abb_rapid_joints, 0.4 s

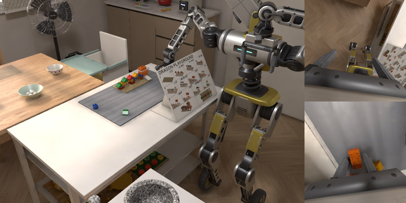R joints 72 132 -124 120 -105 43 -2, 55 -506 36, 0 0 -100, -12 -99 0, 44. L joints 144 42 -103 112 135 -98 69, 308 146 446, 0 0 -100, 0 -100 0, 110. Torso joints 408. Base. Camera 1360 556 924, -63 -58 -52, -67 74 -1
T_ROB_R: MoveAbsJ [72.0,132.1,-124.2,119.7,-105.4,43.2,-2.3], vmax, fine, tool0;
T_ROB_R: g_MoveTo 44.3;
T_ROB_L: MoveAbsJ [143.8,41.6,-102.8,111.6,135.4,-98.1,68.7], vmax, fine, tool0;
T_ROB_L: g_MoveTo 110.0;
Set_torso [408.2];
Set_base [0.0,0.0,0.0];

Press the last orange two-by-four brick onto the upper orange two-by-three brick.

T_ROB_R: MoveAbsJ [72.9,130.7,-126.3,118.4,-106.6,41.8,-1.3], vmax, fine, tool0;
